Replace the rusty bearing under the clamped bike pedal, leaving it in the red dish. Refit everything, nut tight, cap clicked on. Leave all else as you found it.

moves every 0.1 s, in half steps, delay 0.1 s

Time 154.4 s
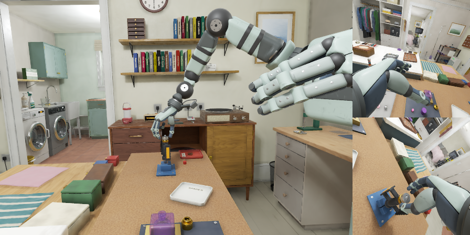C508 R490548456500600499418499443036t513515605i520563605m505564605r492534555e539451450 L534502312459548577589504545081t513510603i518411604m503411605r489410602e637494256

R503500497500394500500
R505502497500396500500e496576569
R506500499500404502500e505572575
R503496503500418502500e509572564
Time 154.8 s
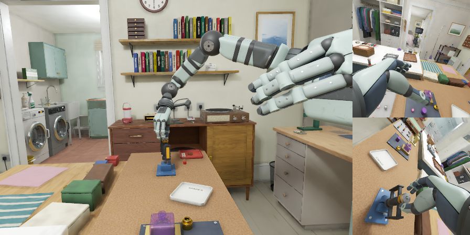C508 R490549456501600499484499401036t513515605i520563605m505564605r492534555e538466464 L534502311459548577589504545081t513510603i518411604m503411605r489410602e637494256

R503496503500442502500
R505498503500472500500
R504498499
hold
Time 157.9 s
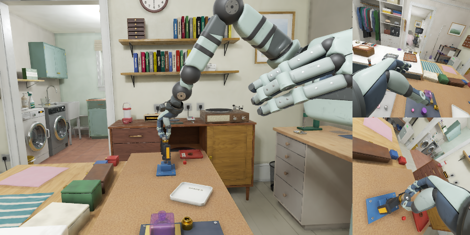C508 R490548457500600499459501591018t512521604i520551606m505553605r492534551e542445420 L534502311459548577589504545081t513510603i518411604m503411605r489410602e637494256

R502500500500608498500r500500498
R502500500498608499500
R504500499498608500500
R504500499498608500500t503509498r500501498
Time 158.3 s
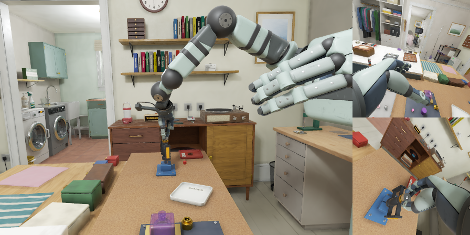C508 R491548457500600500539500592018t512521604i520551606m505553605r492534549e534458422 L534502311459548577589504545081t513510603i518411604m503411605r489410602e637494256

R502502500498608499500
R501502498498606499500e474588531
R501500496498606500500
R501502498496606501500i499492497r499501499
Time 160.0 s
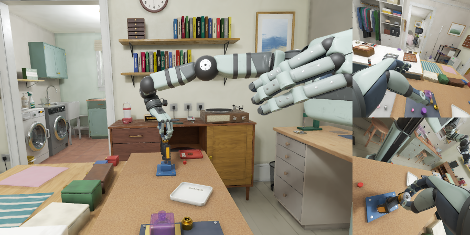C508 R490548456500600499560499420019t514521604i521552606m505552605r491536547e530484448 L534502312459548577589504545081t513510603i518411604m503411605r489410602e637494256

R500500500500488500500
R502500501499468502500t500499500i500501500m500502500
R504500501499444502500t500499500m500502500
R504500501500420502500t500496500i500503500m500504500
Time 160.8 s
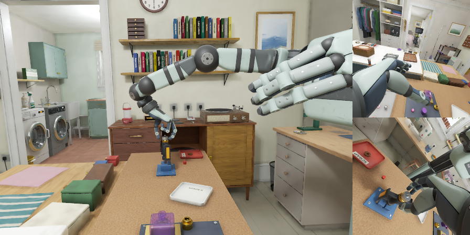C508 R490549456500600499598500518037t513514605i521565605m505563605r492534552e529474434 L534502311459548577589504545081t513510603i518411604m503411605r489410602e637494256

R503496503502396500500r500500504
R503498503500396502500
R501498504500396502500
R501500504500396502500
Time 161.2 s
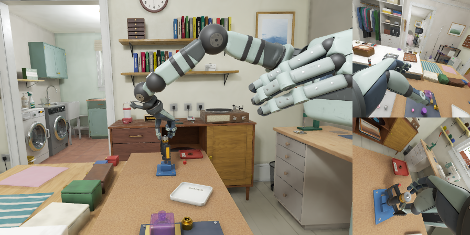C508 R490548457500600499563501577036t513515605i520563605m505563605r492534555e534461420 L534502311459548577589504545081t513510603i518411604m503411605r489410602e637494256

R500500502500396502500e533452447
R500498502502396501500
R500498500502396501500
R500500500500396500500
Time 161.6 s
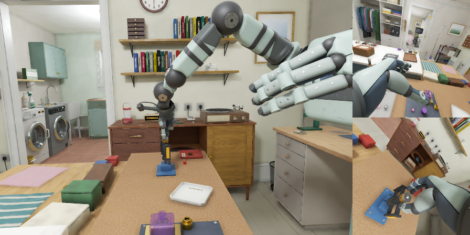C508 R490548456500600499489501599036t513515605i520563605m505563605r492534555e541450410 L534502311459548577589504545081t513510603i518411604m503411605r489410602e637495256

R500500502500396500500
R500500502500396502500
R500500502500396502500
R500498502500398502500
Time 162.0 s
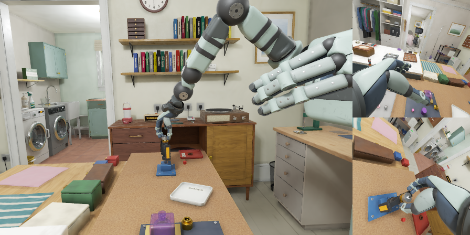C508 R490549456501600499421501562035t513515605i520563605m505563605r492534555e544444415 L534502311459548577589504545081t513510603i518411604m503411605r489410602e637494256

R499498502500400502500e490490587
R501500504500402502500
R501500504500400502500
R500500502500398500500
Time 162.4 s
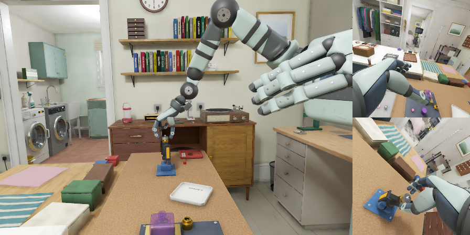C508 R490548456500600499400500491035t513515605i520563605m505563605r492534555e542444435 L534502311459548577589504545081t513510603i518411604m503411605r489410602e637494256

R500500502500394500500
R502500501500394500500
R504500501500394500500
R504500499500394500500
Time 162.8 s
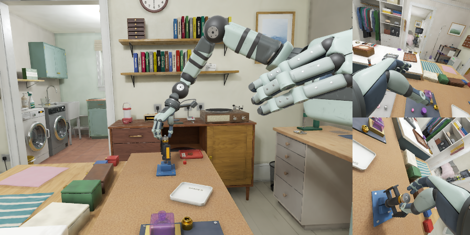C508 R490548456501600499446500416035t513515605i520563605m505563605r492534555e539454452 L534502312459548577589504545081t513510603i518411604m503411605r489410602e637494256

R503502497500396500500e496572571
R504500499498408500500e509568572
R504496501499422502500
R504498501500430502500e501578541
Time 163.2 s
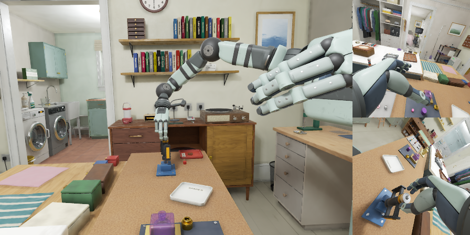C508 R490548456500600499503499400035t513515605i520563605m505563605r492534555e538469466 L534502312459548577589504545081t513510603i518411604m503411605r489410602e637494256

R504500501502434501500
R502498501502440500500e499556513
R504496499500460500500
hold
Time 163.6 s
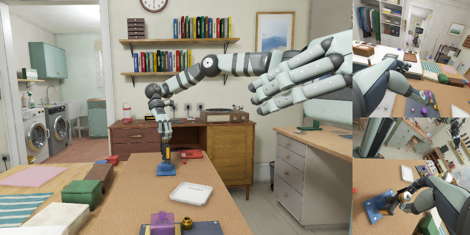C508 R490548456500600499544499410035t513515605i520563605m505563605r492534555e539481470 L534502312459548577589504545081t513510603i518411604m503411605r489410602e637495256

hold
R504498499
Rt500501500i500499500
R502500500t500505500i500496500m500496500
Ri500495500
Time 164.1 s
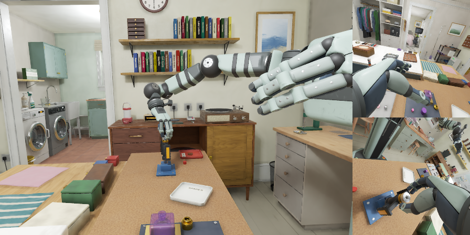C508 R490548456500600499545499411035t513515605i520563605m505563605r492534555e539481470 L534502312459548577589504545081t513510603i518411604m503411605r489410602e637495256

R504500499500504500500t500505500m500496500
R504498499500508500500t500505500i500496500m500496500
R502498500500524500500i500496500m500496500
R501498498500548500500t500499500i500496500m500496500e501456496
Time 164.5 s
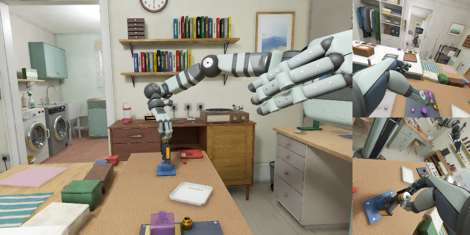C508 R490548456500600499540499408025t513520605i520558605m505558605r492534555e539479470 L534502312459548577589504545081t513510603i518411604m503411605r489410602e637495256

R503498495500570498500i500495500m500496500e504420483
R504496499500586498500i500495500m500496500
R503496503500598500500i500495500m500496500
R501496504500602502500t501502500i500495500m500495500
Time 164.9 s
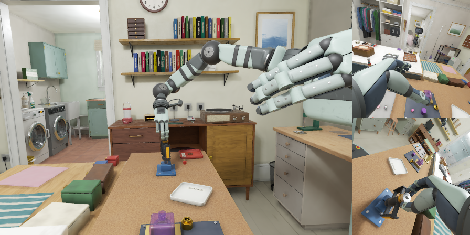C508 R490548456501600499475499403022t512518605i520552605m505552605r492534555e541460464 L534502312459548577589504545081t513510603i518411604m503411605r489410602e637494256

R501498504500604502500i500501500m500498500
R501500504500604500500t501507499i499498499m500499499
R501500504500604498500t501511498i499496498m500497498r500500498
R500500502500604500500t501511498i499493498m500496498
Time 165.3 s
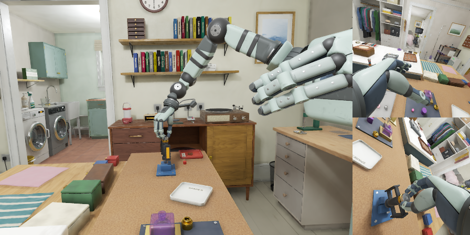C508 R490548456500600499419500442020t513520605i520552606m505552605r492534555e546445456 L534502311459548577589504545081t513510603i518411604m503411605r489410602e637494256

R502500500500602500500t500511498i499492498m500494498r500500498
R502498500500600500500r500500498
R500500500500600500500t501510498r500500498
R500500500500600500500r500500498
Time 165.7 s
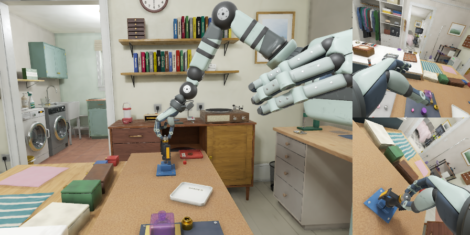C508 R490548456500600499401501516018t511521605i521551606m506552605r492534552e546439439 L534502312459548577589504545081t513510603i518411604m503411605r489410602e637494256

R502500500498600500500
R502500500498602500500t503511497r500500498
R502500500498606499500
R501500498498606499500
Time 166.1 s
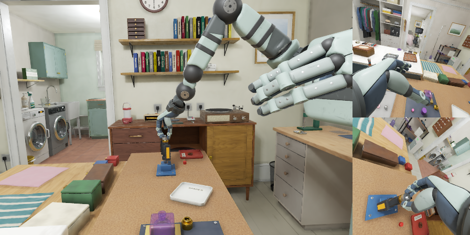C508 R490548457500600499440501580018t511521605i521551606m506552605r492534550e543443424 L534502311459548577589504545081t513510603i518411604m503411605r489410602e637494256

R501502498500606498500r500501498
R500502500500606498500
R500500500498606499500
R502502500498606500500
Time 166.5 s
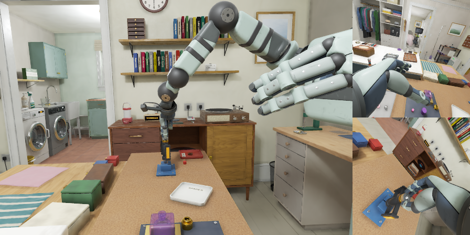C508 R491548457500600500515500599018t511521604i520551606m506552605r492535548e536454422 L534502311459548577589504545081t513510603i518411604m503411605r489410602e637494256

R501502498498606500500r500501499
R501502498496606499500
R501502498496606499500
R500502498496606501500e480586538
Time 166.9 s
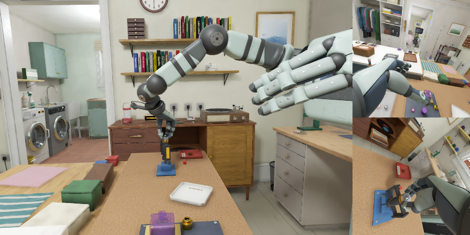C508 R491548457500600500582500557018t511521604i521551606m506552605r492536547e530472425 L534502311459548577589504545081t513510603i518411604m503411605r489410602e637494256

R499502496496604501500
R499502496496604501500t503509498m499493497e495544567
R500502498496604501500e501524576
R500502498496604501500e504518571
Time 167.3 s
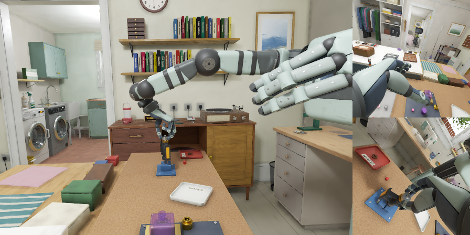C508 R491548456500600501596501472018t514521604i521552606m505551605r492536547e529481438 L534502312459548577589504545081t513510603i518411604m503411605r489410602e637494256

R498502499496598501500
R498500500496582501500
R500500502496556501500t499510498m500496499
R500500502496526501500
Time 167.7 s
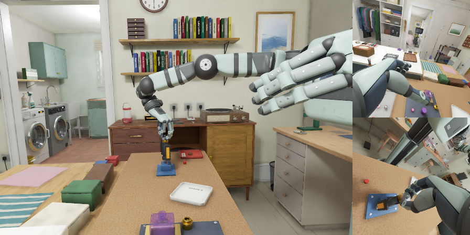C508 R490549456500600500566500425018t515521604i521552606m505551605r492536547e530484447 L534502312459548577589504545081t513510603i518411604m503411605r489410602e637494256

hold
R500500500498500500500
hold
hold
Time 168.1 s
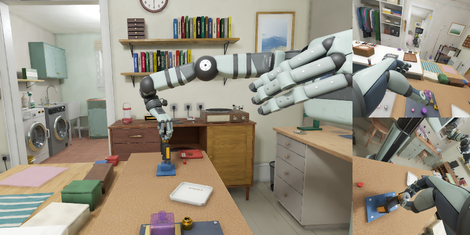C508 R490548456501600500561499420018t514521605i521552606m505551605r492536547e530484448 L534502311459548577589504545081t513510603i518411604m503411605r489410602e637494256

Rt500506499i499496499m500498499
R500500502499496502500t500501500i500499500m500499500
R500500502499494502500t500499500i500501500m500501500
R500502502498490500500
R502502501498470500500t500499500i500501500m500501500
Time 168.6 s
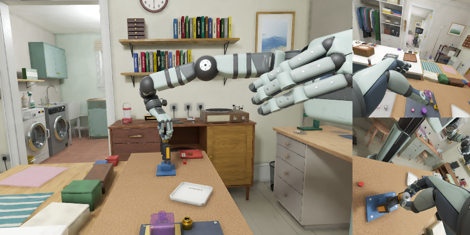C508 R490548456500600500563500422020t514520605i521553606m505552606r492536547e530484448 L534502311459548577589504545081t513510603i518411604m503411605r489410602e637494256

R502500501500446500500t500499500m500501500
R502498501500420502500t500495500i500504500m500505500
R504498501500404502500t499493500i499511499m500512500r500499504
R505496503500398502500t499494500i499511498m500513499r500498505
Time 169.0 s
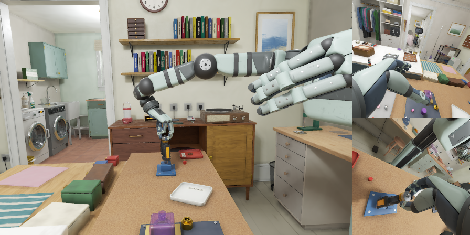C508 R490549456500600499592500460026t514517605i521557606m505555605r492536547e529480440 L534502311459548577589504545081t513510603i518411604m503411605r489410602e637494256

R503496503500396500500t499498500i499507499m500507500r500498506
R503498503500396500500t499501500i499501500r500499504
R503498503500396502500m500499500r500500503
R503498503500398502500i500498500r500500502
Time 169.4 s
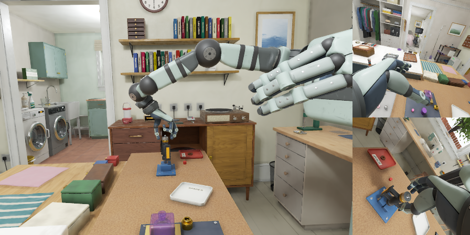C508 R490549456500600499593500537038t513514605i520565605m505565605r492534554e531468427 L534502311459548577589504545081t513510603i518411604m503411605r489410602e637494256

R501498504502398500500
R501498504502396501500
R500500502500396502500
R500500502500396502500e533456455
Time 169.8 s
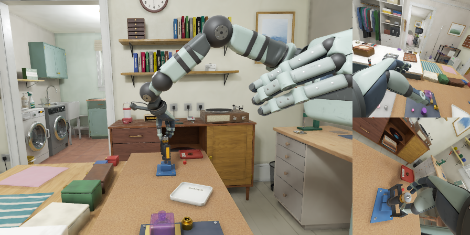C508 R490549457500600499538501592036t512515605i520563605m505564605r492534555e537455415 L534502311459548577589504545081t513510603i518411604m503411605r489410602e637494256

R500500502500396502500
R500498500500398502500
R500500500500396502500
R498500500500396502500
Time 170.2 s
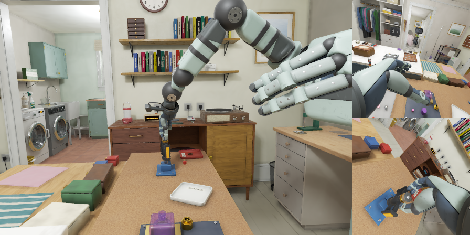C508 R490549456500600499461501592036t512515605i520563605m505564605r492534555e543447411 L534502311459548577589504545081t513510603i518411604m503411605r489410602e637494256

R499498502500398502500
R501498504502398501500
R501500504502400501500
R500500502500400500500
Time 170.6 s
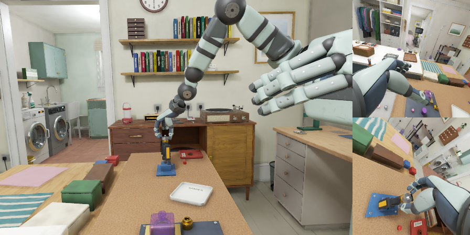C508 R490549456501600499408501538036t512515605i520563605m505564605r492534555e543443425 L534502311459548577589504545081t513510603i518411604m503411605r489410602e637494256

R500498502500400500500e488514599
R501500504500398502500
R500500502500396502500
R502500501500396500500
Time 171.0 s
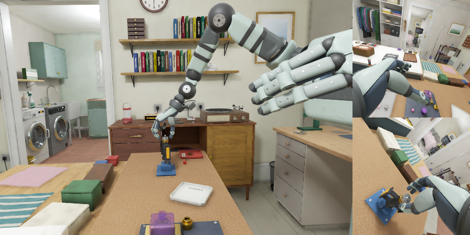C508 R490549456500600500407500464036t512515605i520563605m505564605r492534555e540447445 L534502311459548577589504545081t513510603i518411604m503411605r489410602e637494256

R504500499500394500500
R504500499500394500500
R505502497500396500500e491576566
R506502499500406500500e502572571
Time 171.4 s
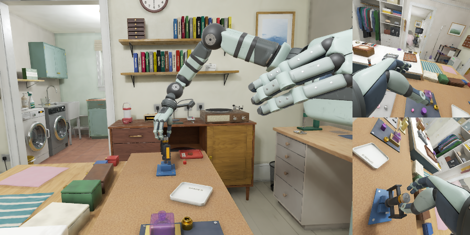C508 R490549456500600500462500408036t512515605i520563605m505564605r492534555e538462459 L534502312459548577589504545081t513510603i518411604m503411605r489410602e637494256

R504498501498420500500
R502496501500428502500e504576544
R503500503502430501500e505564530
R504498501502428500500
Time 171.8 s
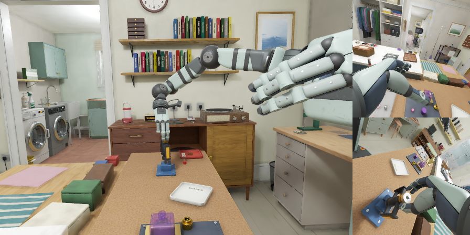C508 R490549456499600499523499403036t512515605i520563605m505564605r492534555e539477469 L534502312459548577589504545081t513510603i518411604m503411605r489410602e637494256

R506496499500428500500
R503496497500432500500
R503498495500440500500
R503498495500466500500
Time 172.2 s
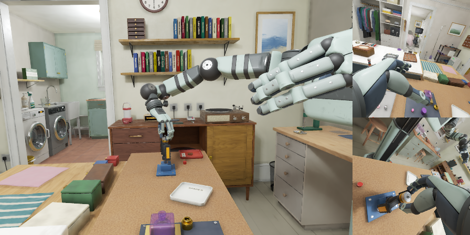C508 R490549456500600499568499427036t512515605i520563605m505564605r492534555e536486466 L534502312459548577589504545081t513510603i518411604m503411605r489410602e637494256

hold
R504498501
hold
hold
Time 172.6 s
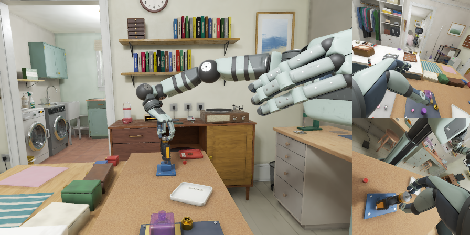C508 R490549456500600499575499434036t512515605i520563605m505564605r492534555e536486465 L534502312459548577589504545081t513510603i518411604m503411605r489410602e637494256

hold
Rt500503500i500498500m500498500
R502498501t500506500i500495500m500495500
R503498503500504500500
R504500501500510500500t500505500i500495500m500495500
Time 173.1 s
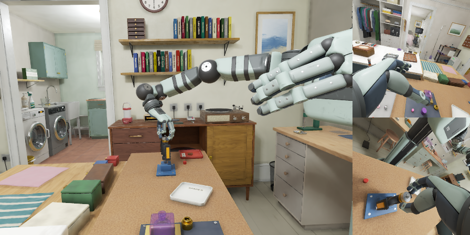C508 R490549456500600499575499433030t513518605i520560605m505561605r492534555e536486465 L534502312459548577589504545081t513510603i518411604m503411605r489410602e637494256

R504500499500530500500t500505500i500496500m500495500
R502498500500552500500t500502500i500496500m500495500
R504498499500566500500t500500499i500495500m500495500
R503498497500572500500i500495500m500495500
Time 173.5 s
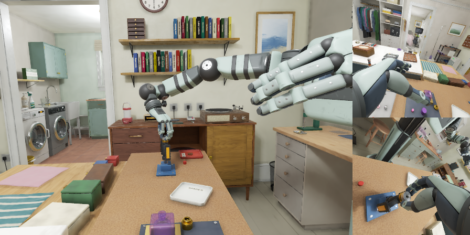C508 R490549456500600499552499415022t512521605i520556605m505555605r492534555e538481469 L534502312459548577589504545081t513510603i518411604m503411605r489410602e637494256

R503498495498574499500i500501500m500495500e506434492
R503496495498582499500m500495500
R502496500500590500500t501501500m500495500
R500496502500596502500m501497500
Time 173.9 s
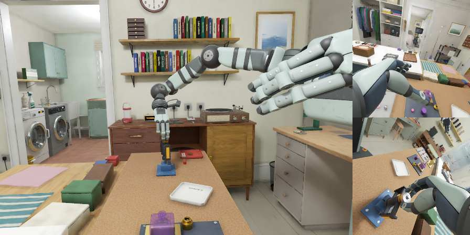C508 R490549456501600499495499400022t511518604i520555605m505550606r492534555e539463465 L534502312459548577589504545081t513510603i518411604m503411605r489410602e637494256

R501498504500602502500t501506500i499497500m500498499
R503498503500604500500t502511498i499495499m500497497r500500498e524428470
R503500503500604498500t502512498i499494499m499495497
R502500501500604498500t501511498i500494499m500492497r500500497
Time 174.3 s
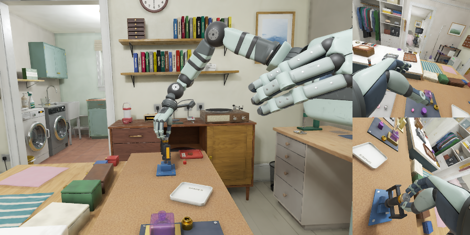C508 R490549456500600499426499432019t512520604i520553605m505551606r492534554e544447457 L534502312459548577589504545081t513510603i518411604m503411605r489410602e637494256

R502498500500602500500m500491497
R502498500500602500500r500500498
R501500498500600500500m499491496r500500498
R501500498500598498500r500500498
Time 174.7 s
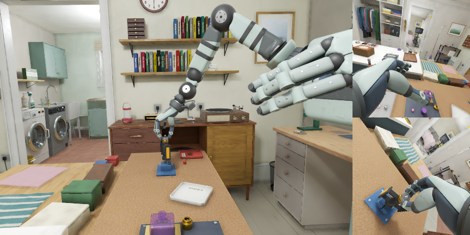C508 R490549457500600499400500504018t512521605i520552605m506551606r492534552e545439442 L534502312459548577589504545081t513510603i518411604m503411605r489410602e637494256

R501500498500598498500
R501500496500600500500m500493497r500500498
R501500494498604500500
R499500494498606500500
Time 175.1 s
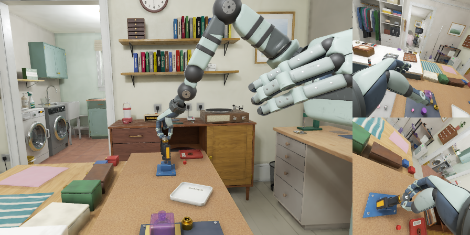C508 R490549457500600499430500571018t511520605i520552605m505550606r492534549e543442425 L534502311459548577589504545081t513510603i518411604m503411605r489410602e637494256

R499500494500606498500t503511498r500501498
R499500494498606499500
R499502494498604500500
R499502494498604500500
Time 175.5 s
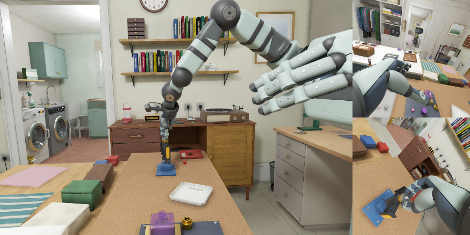C508 R491549457500600500503500600018t510520605i520551605m505550606r492535547e538452421 L534502311459548577589504545081t513510603i518411604m503411605r489410602e637494256

R499500494498606499500i499497499r500501500
R499502496498606499500
R499502496498606500500
R499502496496606501500t505510498e476586530
